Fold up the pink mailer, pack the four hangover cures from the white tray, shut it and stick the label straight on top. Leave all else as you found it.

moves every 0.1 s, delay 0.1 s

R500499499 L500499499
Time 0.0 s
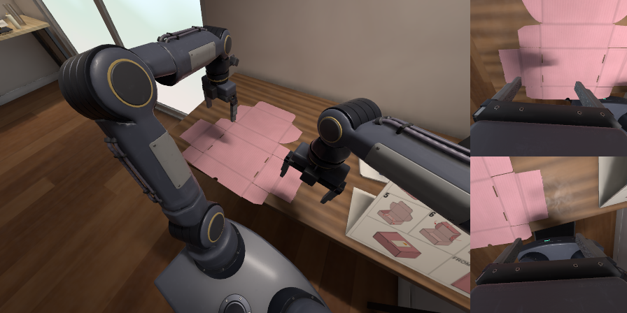C554 R546607302500600500577500436110e578534232 L487605376500600500577500436110e456535305 E540554

R500498499 L500497499
R500493499e500493500 L500493499e500493500
R500486499e500486500 L500486499e500486500
R500479499e500480500 L500479498e500480500
R500475498e500479499 L500474498e500479499
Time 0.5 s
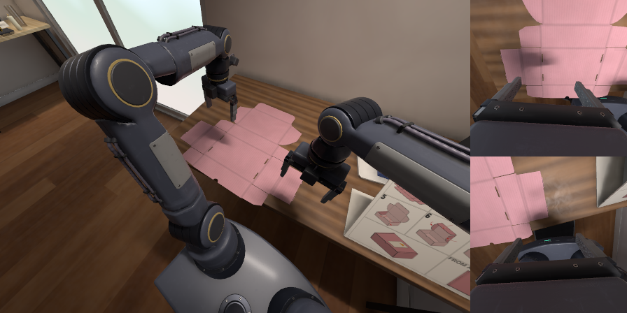C554 R546607302500600500577500436110e577535232 L487605376500600500577500436110e456536305 E540554

R500473498e500478499 L500472499e500478500
R500475499e500478500 L500475499e500478500
R500478499e500478500 L500478499e500479501
R500479499e500478500 L501478499e500478500
R500478498e500478500 L500477499e500478500
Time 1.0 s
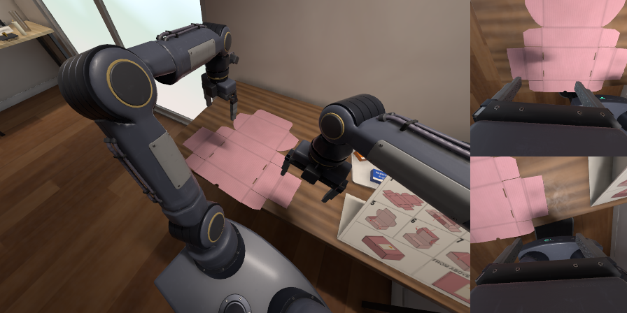C554 R546606302500600500577500436110e577535232 L487604376500600500577500436110e456536305 E540554

R500478498e500479500 L500478498e500478500
R500478499e500479500 L500478498e500479500
R500479499e500479500 L500479498e500479500
R500478499e500479500 L500478499e500478500
R500478498e500478500 L500477499e500478500
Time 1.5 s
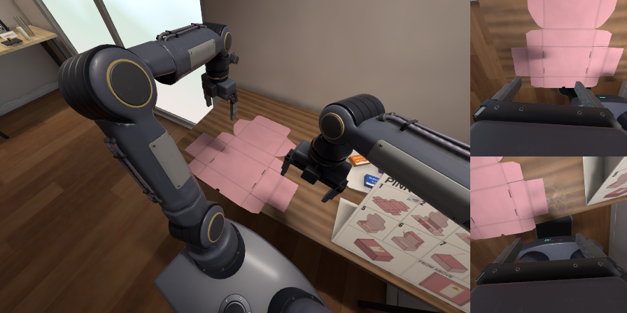C554 R546606302500600500577500436110e577534232 L486604376500600500577500436110e456535305 E540554

R500479498e501479500 L500478499e500478500
R500479498e501478500 L500479498e500478500
R500481499e500478501 L500481498e500478501
R500487499e500482501 L500487498e500482501
L500493499
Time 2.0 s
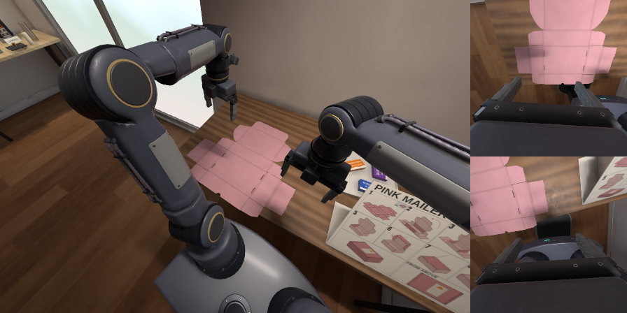C554 R546607302500600500576500436110e577535232 L486605376500600500577500436110e456536305 E540554

hold
L500499499
hold
hold
hold
B500506501
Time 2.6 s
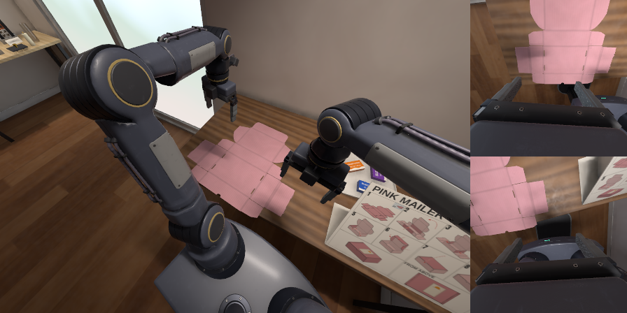C554 R546607302500600500577500436110e577534232 L487605376500600500577500436110e456535305 E540554

B499517503
B498530506
B497542508
B497552510
B497559512
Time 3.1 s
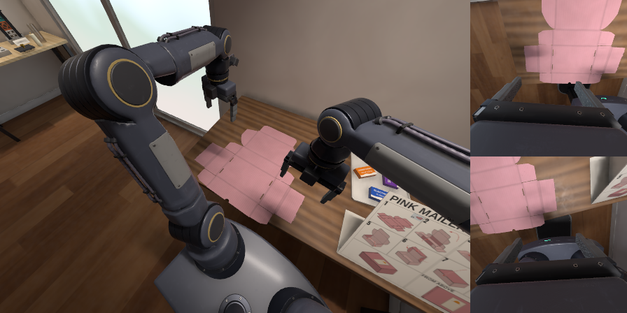C554 R545607302500600500577500436110e579534230 L486605377500600500577500436110e458535304 E540554

B496564513
B495567513
B495569513
B496565513
B496563513
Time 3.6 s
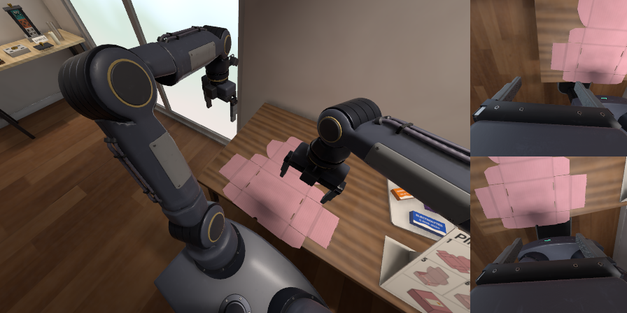C554 R546607302500600500577500436110e580534229 L486605376500600500577500436110e459535303 E540554

B497554511
B498545509
B498535507
B499523505
hold
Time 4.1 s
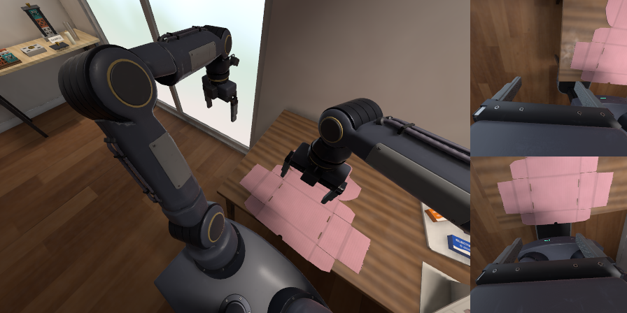C555 R546607302500600500577500436110e579534230 L487605376500600500577500436110e458535304 E540554

hold
hold
hold
hold
hold
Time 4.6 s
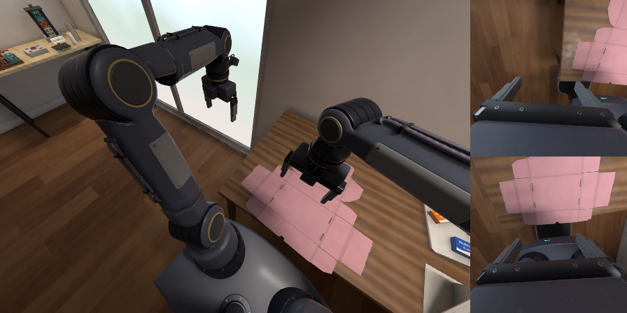C554 R546607302500600500576500436110e577534232 L486605376500600500577500436110e456535305 E540554

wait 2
E492499
E468496
E435492
E403488
E383486
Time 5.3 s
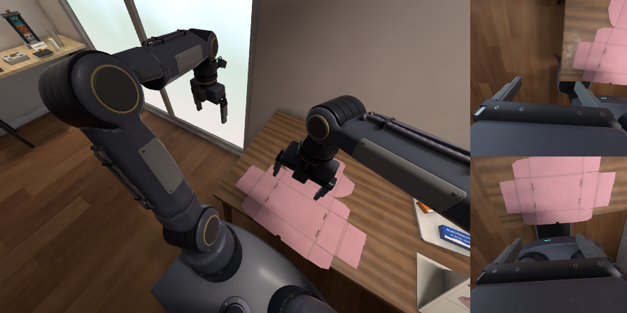C554 R538607306500600500583500444110e577534240 L472606374500600500583500444110e449535300 E534553

E382486
E398488
E431492
hold
hold
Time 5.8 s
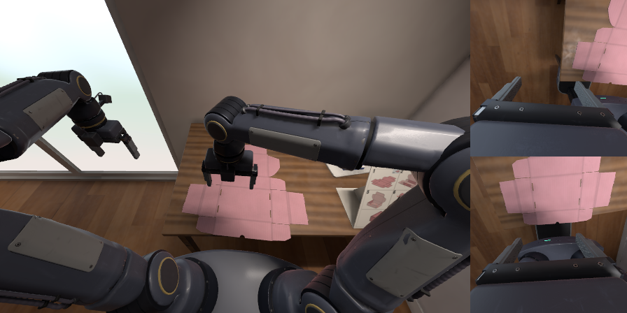C550 R494609314500600500600500495110e561536278 L402607338500600500600500495110e420536263 E503549

hold
hold
hold
hold
R514510508500500500482 L511510505500500500482
R527521518500500500463 L523521511500500500463
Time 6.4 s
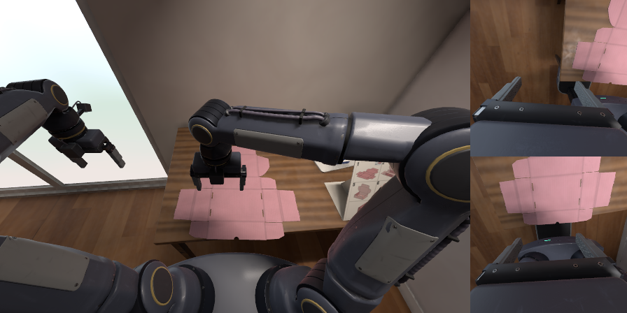C550 R489609314500600500600500500110e559536281 L396607333500600500600500500110e419536258 E500549

R537528525 L531529516
R539528526500500500460 L532530517500500500460
R539529526500501500460 L533532517500500500460
R539530526501501500460 L533531517501501500460
R539531527501500500471 L533532517501501500460
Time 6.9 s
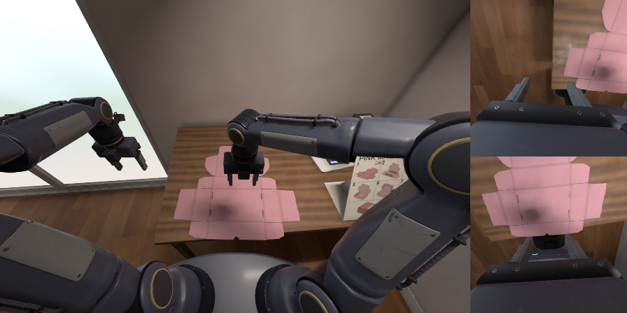C550 R508624327500600499600500499058e565537282 L412623341500600499600500500070e417538267 E500549

R539530527500500500467 L533532517501500500460
R538529527 L532532517500500500470
R539529527501500500477 L533532517500500500466
R539530527501500500500 L533532517
R539530527 L533531517
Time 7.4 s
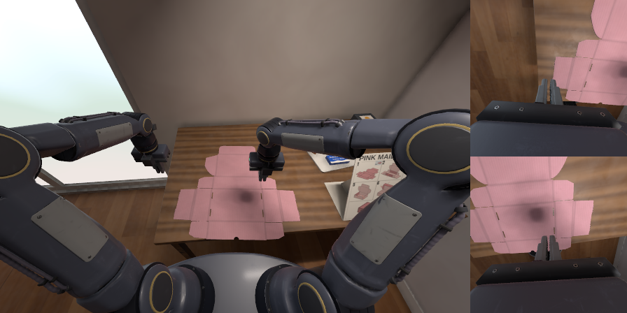C550 R528640342500600500600500500000e570541288 L428640351500600499600500500000e418542282 E500549

R539530527 L532532517501501500500
R538530527 L532532518
R538531527 L530534517
R536533525 L527537516
R529539521 L520541513
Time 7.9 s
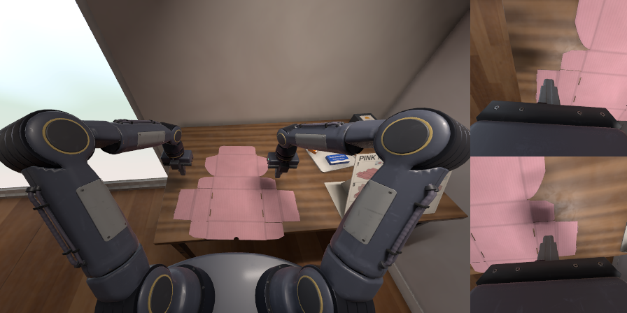C550 R549658357500600500600500499000e575551301 L445660361500600500600500499000e425552303 E500549

R521545518 L513543510
R511545512e504528528 L506540507
R504538507501501500500e502524523 L502532504
R500522502 L500518501
hold
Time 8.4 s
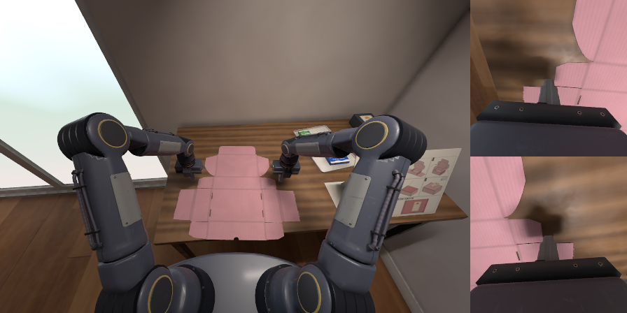C550 R555677363500600500600500499000e577562312 L449677364500600500600500499000e428561313 E500549

hold
hold
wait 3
R500498499
hold
hold
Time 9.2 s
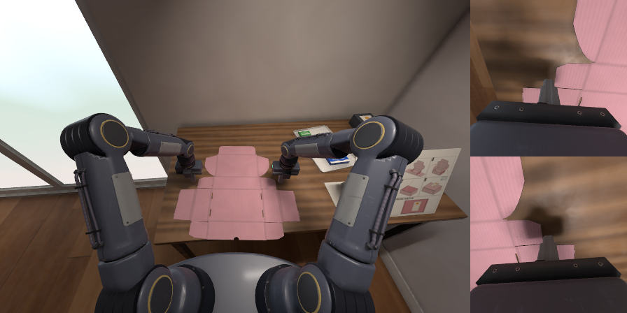C550 R555677363500600500600500499000e577562313 L449678364500600500600500499000e428562314 E500549

L500499499
hold
R499506499 L500505499
R498518499 L499517499
R498523500 L499523500
R499518500 L500518500
R497509499 L503510499
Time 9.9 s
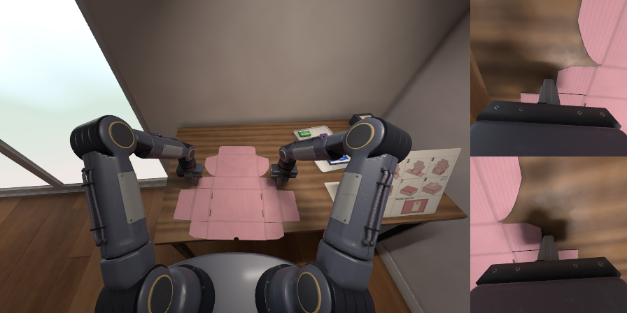C550 R554684363500600500600500499000e576566316 L449684364500600500600500499000e429565317 E500549

R493503499 L507503498
R491501499 L509501498
R493500499 L508500499
R495497499 L505497499
R496492499 L505493499
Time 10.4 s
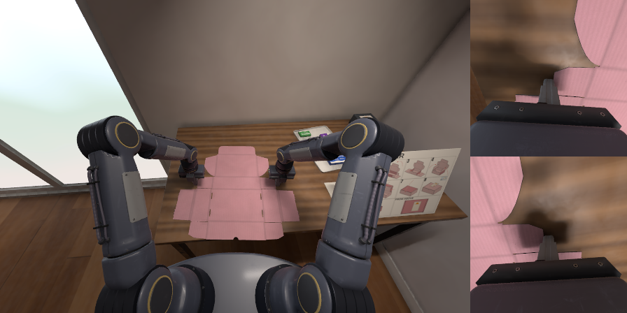C550 R552686363500600500600500498000e574567317 L450685365499600500600501499000e430566318 E500549

R494485499 L506486499
R492479499 L508479499
R489477499 L512477499
R486478499 L515477499e500491492
R489487499
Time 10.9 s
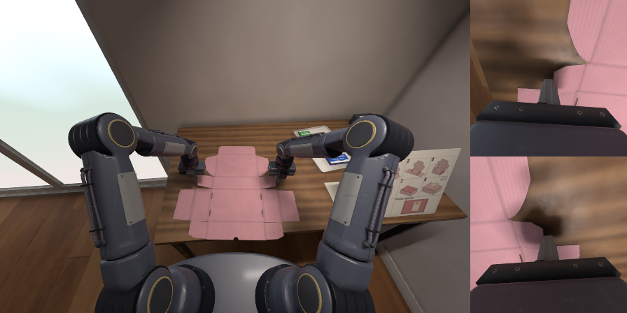C550 R550677363501600500600499498000e574563314 L452677365499600500600501499000e431562315 E500549

R497501499 L502502499
R507513499 L493513499
R512517499 L488517499
R511517499 L489517499
R507517499 L494517499
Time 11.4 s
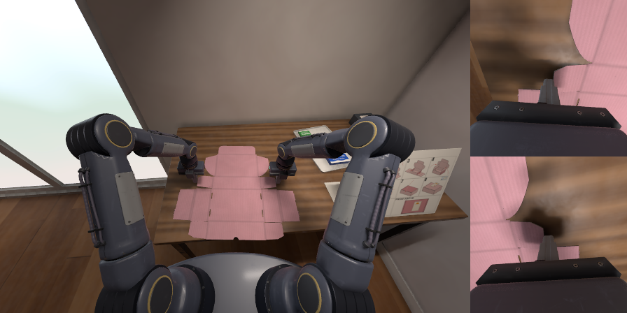C550 R552680363500600500600500499000e574563314 L450680364500600500600500499000e429563315 E500549

R499514499 L501514499
R494508499 L506508499
R491497499 L509496499
R490484499 L510484499
R486477499500500500500 L513477499
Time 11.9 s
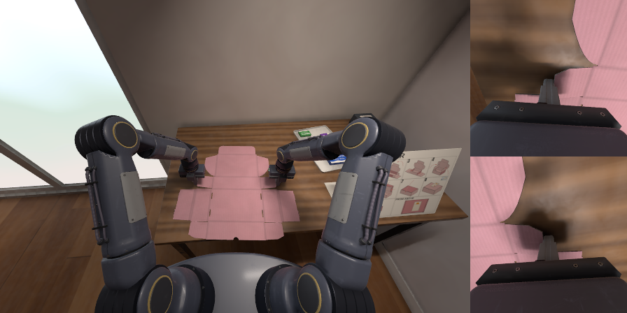C550 R551683363500600500600500499000e573565316 L452682364499600500600501499000e430565317 E500549

R482477499 L517477499
R478480499 L522481499
R474483499 L526483499
R470487500 L531487499
R470492500e488501504 L530492498
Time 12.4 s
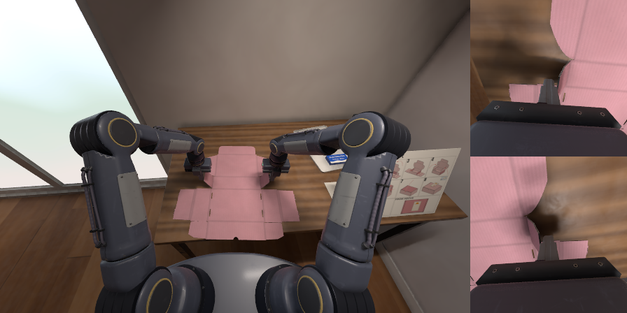C550 R542673363500600500600500499000e570560314 L461673365500600500600500499000e434560315 E500549

R469494500 L532494498
R469499499 L531498498
R469505499 L530505499
R472513499 L527513499
R478519499 L523519499
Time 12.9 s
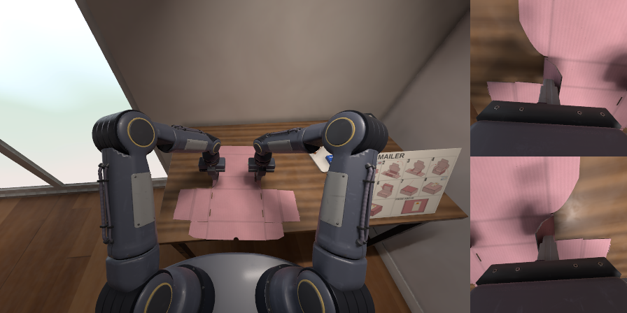C550 R526673363500600500600500499000e562561316 L476673364500600500600500499000e443560316 E500549

R484521500 L516521499
R490520500 L510520499
R494517499 L505517499
R503505499 L498505499
R512490499 L488490499
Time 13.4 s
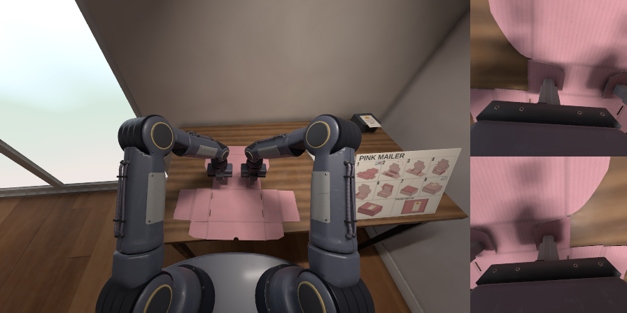C550 R520683364500600500600500499000e555567322 L483683364500600500600500499000e450567321 E500549

R519480499 L481480499
R520475499 L480475499
R524470498 L477470500
R528462499 L472463500
R533461490 L466462491e471478475
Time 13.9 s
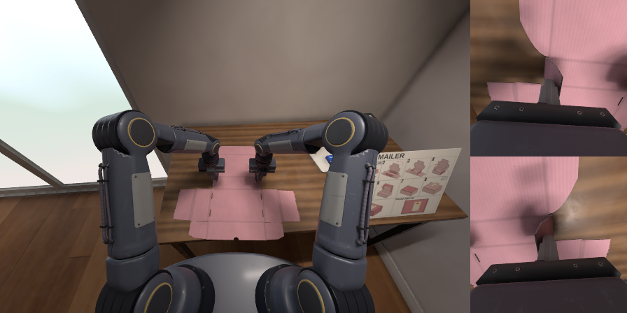C550 R530672363500600500600500499000e562561316 L473671364500600500600500499000e443561316 E500549

R535471474 L464471475e470477471
R532486459 L466485460
R525496451 L474495452
R518502447 L481503448
R514506444 L485506445
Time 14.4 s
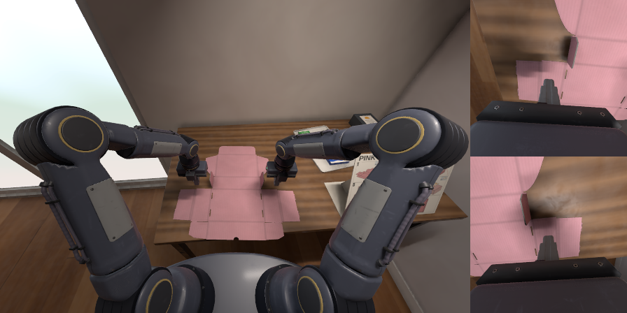C550 R546662347500600500600500499000e573549300 L457662348500600501600500499000e430549301 E500549

R511508445 L487507445
R511508445e508490475 L487508445
R511512445 L488512445
R510518447 L488518447
R508526459 L491526459
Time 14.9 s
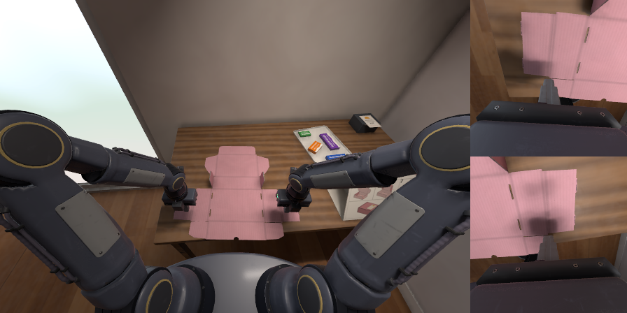C550 R552668317500600500600500499000e577542286 L450668318500600501600500499000e426541287 E500549

R505532475 L494532475
R502528488 L498528489
R500514496 L499514496
hold
hold
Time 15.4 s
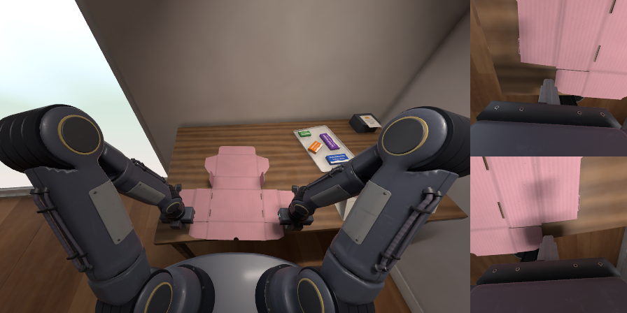C550 R553679309500600500600500499000e572545295 L448679310500600500600500499000e432545296 E500549

hold
R501509499 L501509499
R501518497 L501519499
R500519498 L501519499
R498513498 L501513499
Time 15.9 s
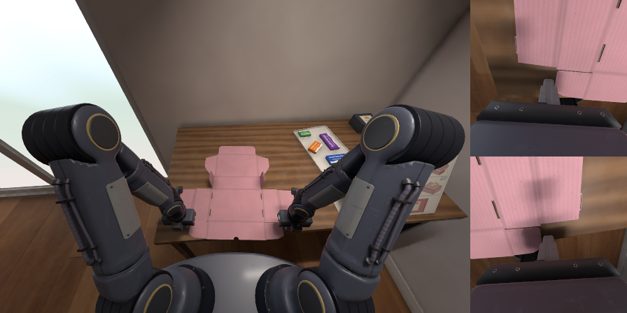C550 R553684309500600500600500499000e565548302 L448684310500600500600500499000e439548303 E500549

R495506498 L505505498
R492502498 L508502499
R492500499 L507500499
R494499500 L505499499
R496495500 L504495499
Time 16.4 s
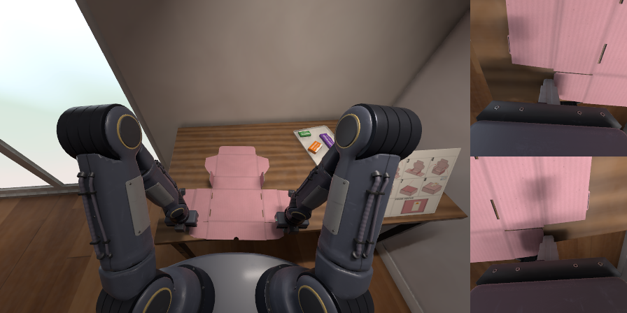C550 R552685309501600500600499498000e558549305 L450685310499600500600501499000e444549305 E500549

R495489500 L505489500
R493483499 L506483499
R491479499 L509479499e473489477
R488477499 L512478499
R487481500 L513481500
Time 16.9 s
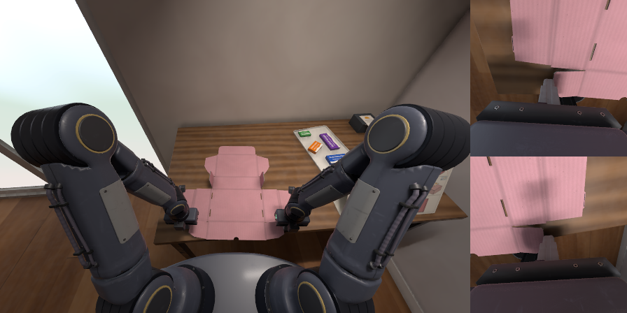C550 R550677309502600500600498498000e569544295 L452677310498600500600502499000e435544296 E500549

R493494500 L507494500
R503509500 L497508500
R511516500 L489516500
R513517500 L487517500
R509517499e494511520 L491518500
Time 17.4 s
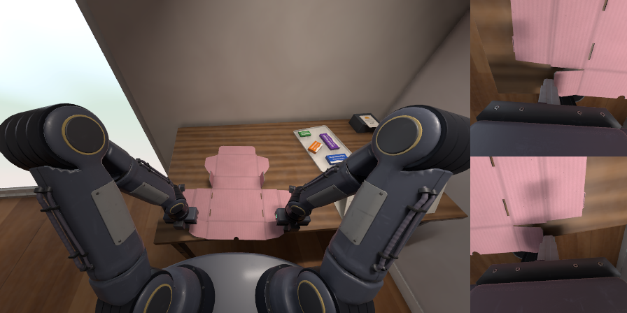C550 R551679309500600500600500499000e569545295 L451679310499600500600501499000e434544296 E500549

R503517499e483511523 L497517499
R496512499e479508517 L504511499
R492503499e486502507 L507503499
R490490499e507494491 L509490499
R490480499 L511480499
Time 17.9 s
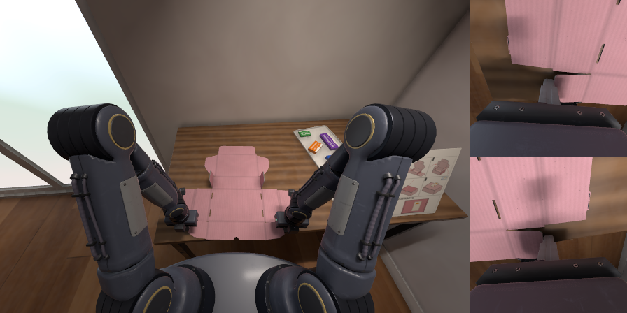C550 R551684309500600500600500499000e563549303 L451684310499600500600501499000e441549304 E500549

R485477500 L515477499
R481479500 L519479499
R477482500 L523483499
R473485500 L527485499
R470490501 L531490500
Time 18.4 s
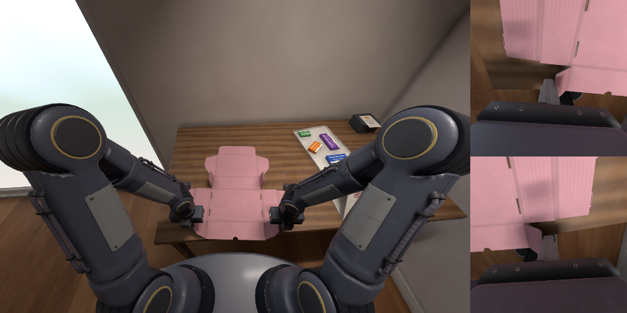C550 R543674309500600500600500499000e569543294 L459674310499600500600501499000e436543294 E500549

R469492500 L531492500
R469497499 L530497498
R469502499 L530502498
R471510500 L529510499
R475517500 L526517499
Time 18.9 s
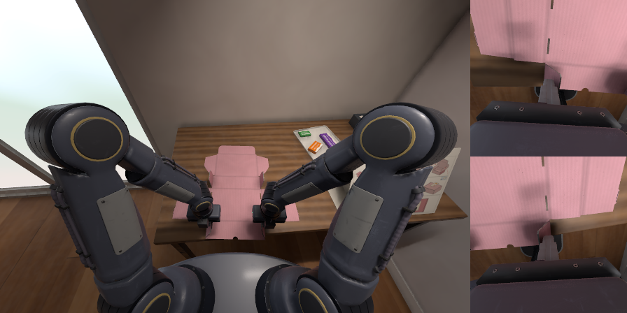C550 R527672309500600500600500498000e560543296 L474672310499600500600501499000e445542295 E500549

R481521500 L520521499
R487521499 L513521499
R492519499 L507518499
R498513499 L502513499
R507498499 L493498499
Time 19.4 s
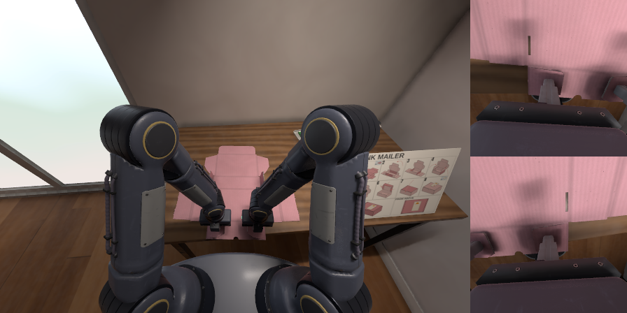C550 R520683309500600500600500499000e543549304 L482682310500600500600500499000e461548302 E500549

R516484499 L484484499e468491493
R520477499 L480477499
R521474499 L479474499
R526467498 L474467499
R532461500 L468461502
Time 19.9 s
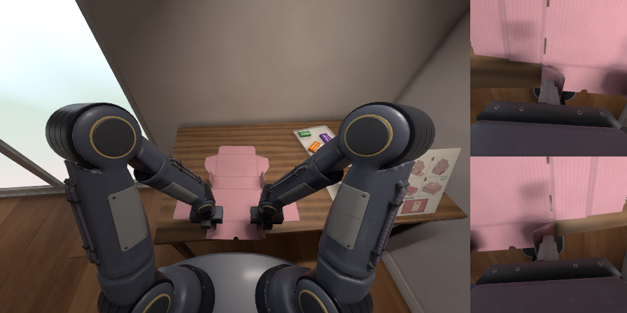C550 R528673309500600500600500499000e556544298 L474673310500600500600500499000e448544298 E500549

R540468507 L460468509
R545482517 L454482518
R549494527 L451495528
R547503530 L454503532
R546508533 L456508534
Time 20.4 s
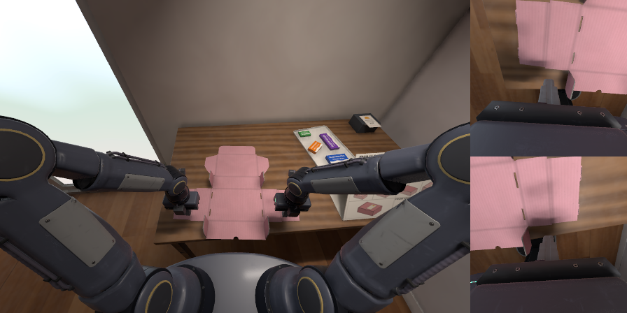C550 R550662317500600500600500498000e576540281 L452663319500600500600500499000e426539282 E500549

R545512534 L457512535
R542517532 L459517533
R538522529e517521525 L462522531
R527528521 L473528522
R515530512 L486530512
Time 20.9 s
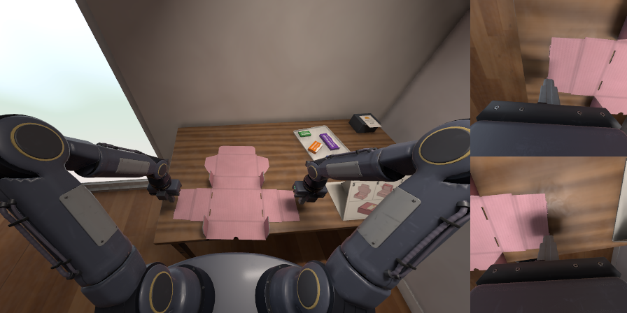C550 R571671333500600500600500498000e584547289 L431671336500600500600500499000e418547292 E500549

R506520504 L495520503
R502508500 L499508500
hold
hold
R498509500 L499509500
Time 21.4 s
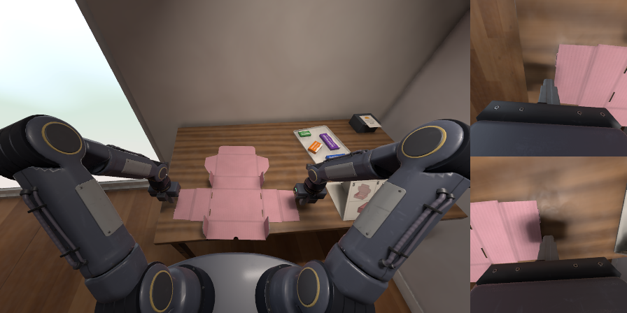C550 R574679335500600500600500499000e587553297 L429679338500600500600500499000e417552299 E500549

R498517501 L499518501
R498519501 L499519501
R498513500 L501513500
R495506498 L505506498
R492501498 L509502498
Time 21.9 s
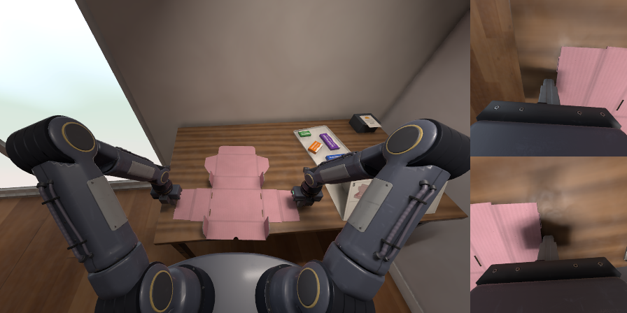C550 R573685336500600500600500498000e586557302 L429685338500600500600500499000e418557304 E500549

R492500499 L509501498
R494498499 L507499499
R496494500 L505494499
R496487499 L505487499
R494479499 L506479499
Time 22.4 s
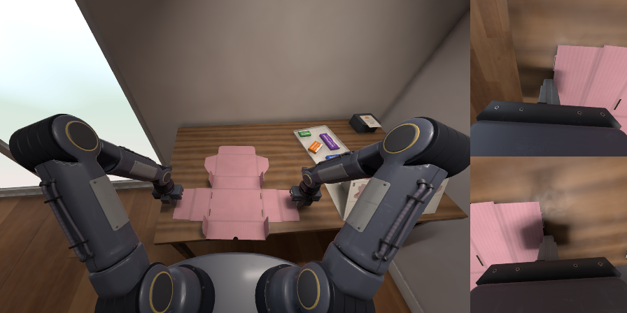C550 R571684336501600500600499498000e584556302 L430684338499600500600501499000e419556304 E500549

R492474499 L509474499
R489469500 L512469499
R486467500 L515467499
R482467500 L518467499
R481471499 L518472499
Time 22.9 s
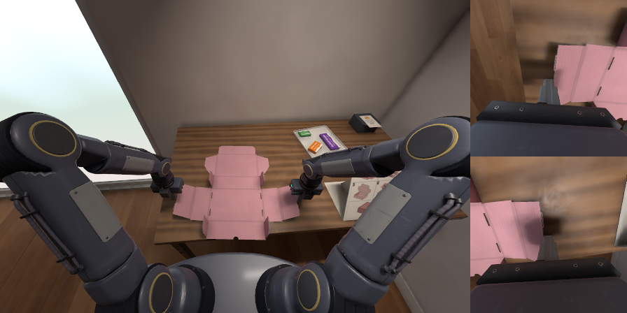C550 R567670336501600500600499498000e583549293 L434670338499600500600501499000e420548295 E500549

R494493499 L506494499
R511517499 L490517499
R521532499 L480531500
R522533499 L479533500
R515535498 L485535499
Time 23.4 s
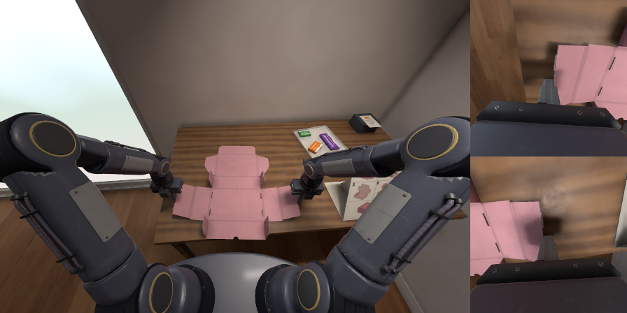C550 R570674336500600500600500498000e583549293 L432674338500600500600500499000e420549295 E500549

R506533499 L494533499
R497522499 L503521499
R491506499 L509506499
R488482499 L511483498e502491490
R485466499 L515466498
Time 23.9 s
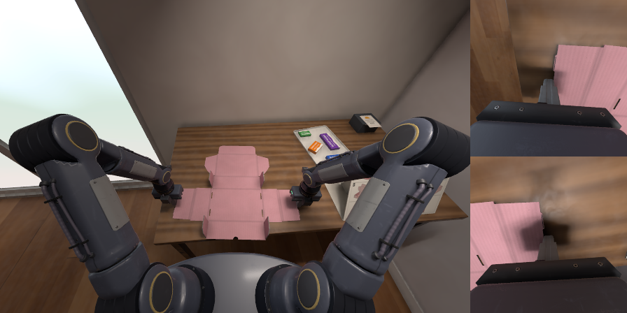C550 R571684335501600500600499498000e584556302 L430684338499600500600501499000e419556304 E500549

R477456500 L523456499
R472458499 L529457499
R467462500e493484480 L534461499
R463467500 L538467499
R460473500 L541473499
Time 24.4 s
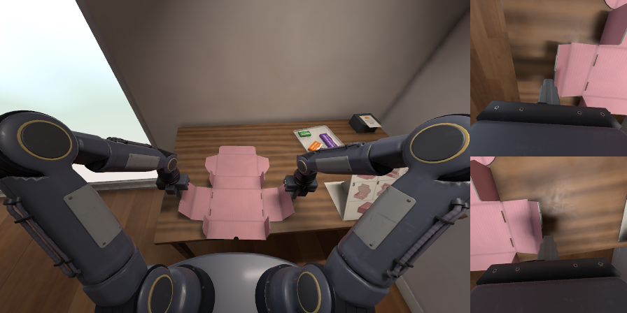C550 R559664336501600500600499498000e580546291 L443664338499600500600501499000e423546293 E500549

R456478500 L543479499
R453485499 L546485498
R458491499 L541491498
R492495499 L509495499
R527496499 L473496500
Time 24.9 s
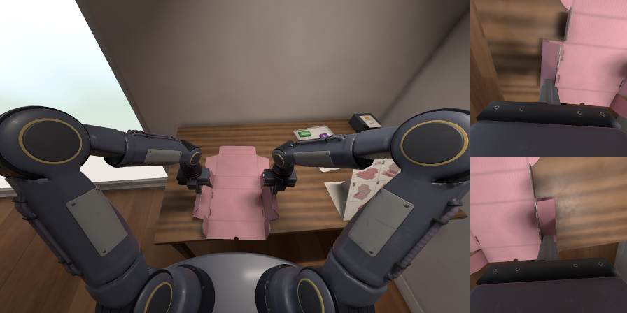C550 R538656336500600500600500499000e573543291 L463656337499600500600501499000e431542291 E500549

R546496498 L454495499
R541494495 L460493499
R519487480498500500500 L490486499
R496482463496500500500 L523481499
R482488450495500500500 L546485498
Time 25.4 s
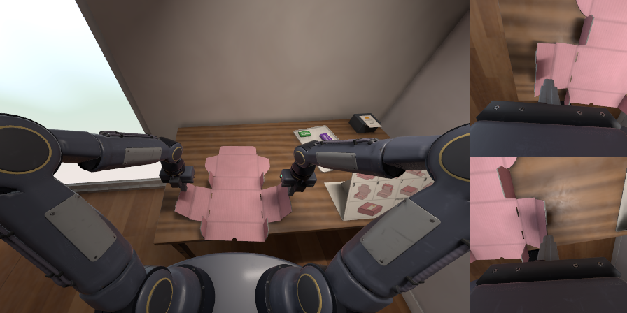C550 R554652331500600498600500498000e579541281 L451651337500600500600500499000e424541285 E500549

R482500447495500500500 L550495498500500500526
R483508445495500500500 L552502499
R483512445495500500500 L552506499500500500540
R481518447496500500500 L552509498500500500540
R479525453497500500500 L550514498500500500540e529511525
